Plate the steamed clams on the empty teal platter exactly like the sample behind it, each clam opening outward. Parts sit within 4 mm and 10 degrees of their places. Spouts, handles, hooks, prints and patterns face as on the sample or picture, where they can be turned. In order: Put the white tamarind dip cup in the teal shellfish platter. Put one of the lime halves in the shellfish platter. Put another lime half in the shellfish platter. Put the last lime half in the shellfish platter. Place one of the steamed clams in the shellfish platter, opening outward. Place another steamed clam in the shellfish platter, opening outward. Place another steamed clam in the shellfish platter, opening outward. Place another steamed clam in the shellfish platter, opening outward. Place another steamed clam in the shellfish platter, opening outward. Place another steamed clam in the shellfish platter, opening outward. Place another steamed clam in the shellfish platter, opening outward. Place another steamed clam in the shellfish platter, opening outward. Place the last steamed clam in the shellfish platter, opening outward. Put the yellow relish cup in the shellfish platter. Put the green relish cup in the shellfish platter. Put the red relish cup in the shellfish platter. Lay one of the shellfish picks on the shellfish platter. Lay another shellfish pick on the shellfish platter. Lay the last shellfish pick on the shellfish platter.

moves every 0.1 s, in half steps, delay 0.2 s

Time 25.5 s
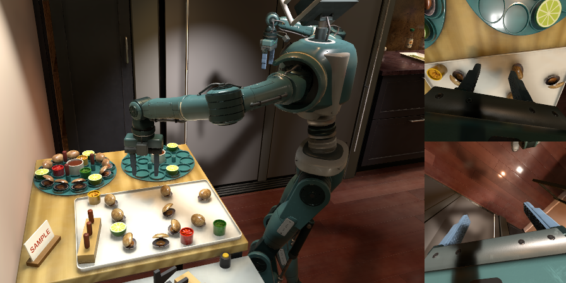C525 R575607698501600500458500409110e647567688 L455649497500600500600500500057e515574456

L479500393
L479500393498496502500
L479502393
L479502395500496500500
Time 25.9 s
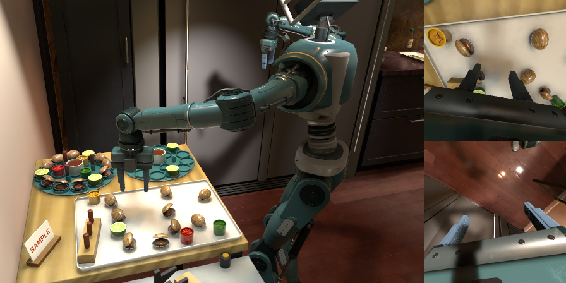C525 R575607698501600500458500409110e647567688 L451649477500600500600500502057e519575453

L480504397
L484508418
Re498500500 L488512444498498502500e488496509
L494508474
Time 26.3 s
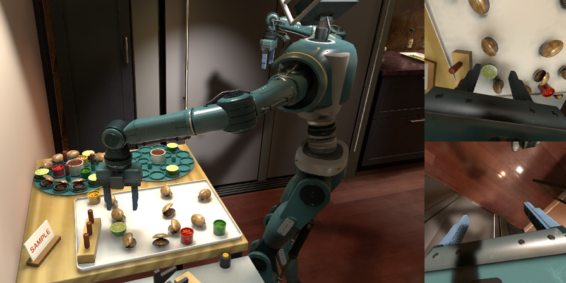C525 R575607698501600500458500409110e647567688 L447650455500600501600500504057e520576452

L498502491
hold
L500500500
hold
L498510502
L497524503
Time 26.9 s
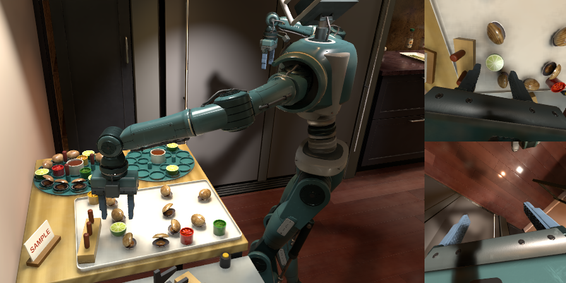C525 R575607698501600500458500409110e647567688 L446651450500600500600501505057e518576454

L497540503
L498548502
L500542500
L500530500
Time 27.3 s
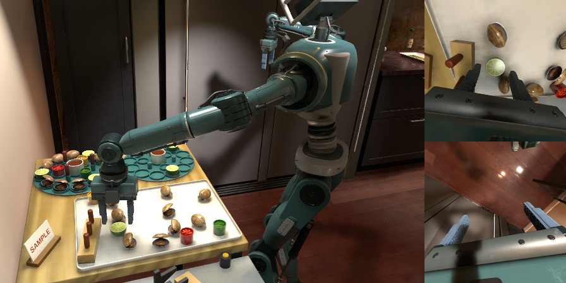C525 R575607698501600500458500409110e647567688 L445659450500600500600500505057e516577456

L500516500
hold
hold
L500500500500500500481
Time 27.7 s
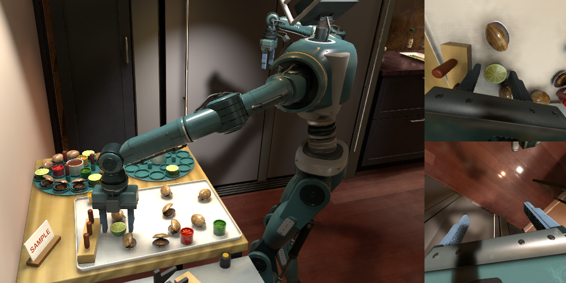C525 R575607698501600500458500409110e647567688 L445663450500600500600500505057e514579457

hold
hold
hold
hold
hold
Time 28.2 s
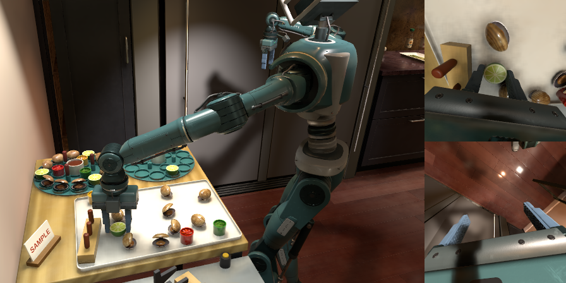C525 R575607698501600500458500409110e647567688 L445663450500600500600500505043e514579457

hold
L500498500500500500497
hold
L500500500
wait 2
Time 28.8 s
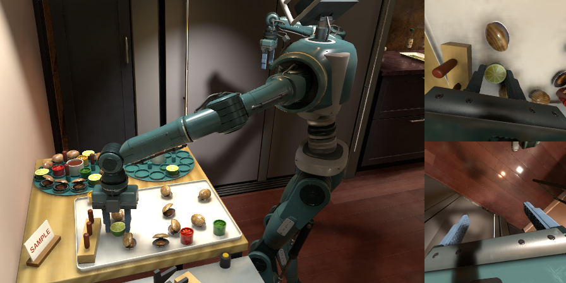C525 R575607698501600500458500409110e647567688 L445663450500600500600500505041e514579457

hold
L500478500
L500454502
L500424510
L498410526500498498500
L493426560500496498500
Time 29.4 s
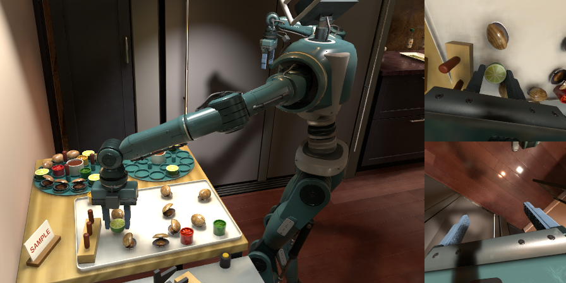C525 R575607698501600500458500409110e647567688 L445658450499600500600501505041e516577456

L487456591500494500500
L485482611500492500500
L486496616500492500500
L488502616500494500500e465486535
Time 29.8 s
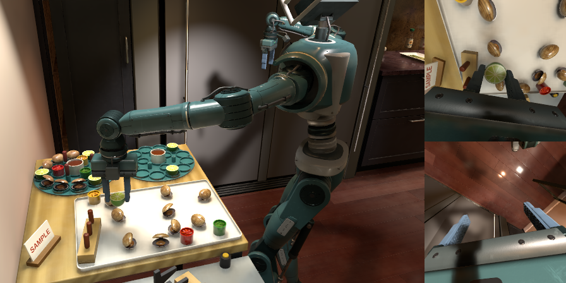C525 R575607698501600500458500409110e647567688 L444643462500600500600500507041e517574454

L486504616502494500500
L486502616502494500500
L486504616500494500500
L486504616500494500500
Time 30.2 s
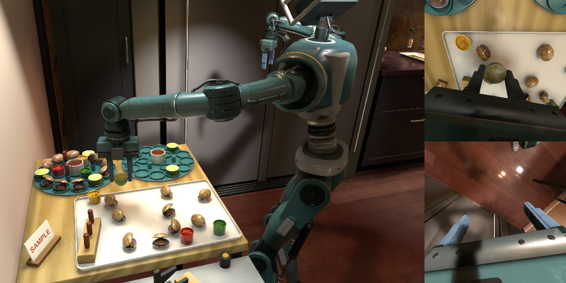C525 R575607698501600500458500409110e647567688 L441643486500600500599500513041e510572461

L486504614500492500500
L486502614502492500500
L486502616502494500500
L486502616500494500500
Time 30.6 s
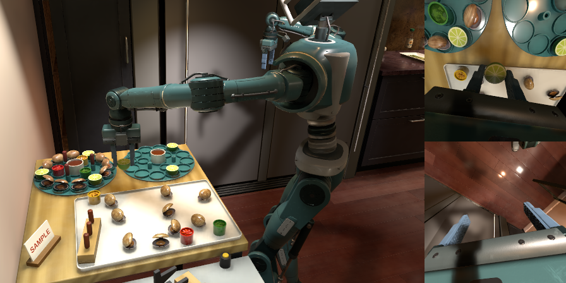C525 R575607698501600500458500409110e647567688 L438644513500600500598500518041e498572477

L486508614500494500500e465500589
L487518612500494500500
L487530602500494502500
L492542572500494502500
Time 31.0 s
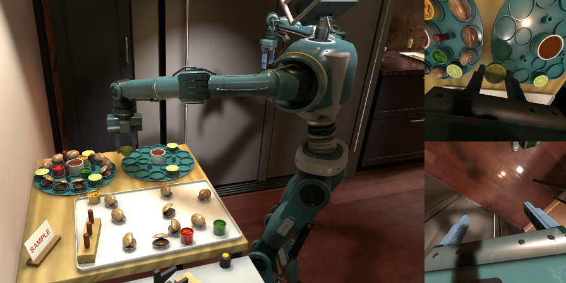C525 R575607698501600500458500409110e647567688 L435645538500600500597500523041e491572495

L495544540
L497530514502498500500
hold
hold
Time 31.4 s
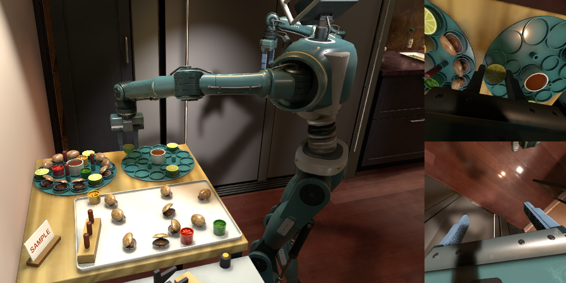C525 R575607698501600500458500409110e647567688 L433654551500600500597500526041e489578506

hold
L500516500
L500534500
L502540500
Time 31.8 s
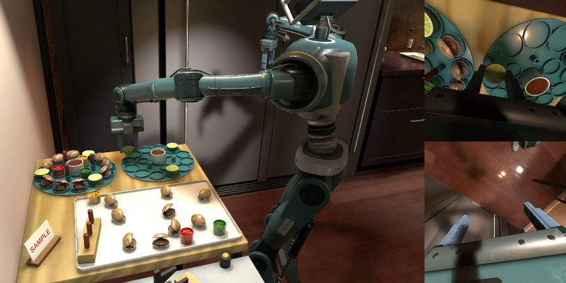C525 R575607698501600500458500409110e647567688 L433654551500600500596500527041e489578506

L500530500500500500513
L500516500
hold
L500500500
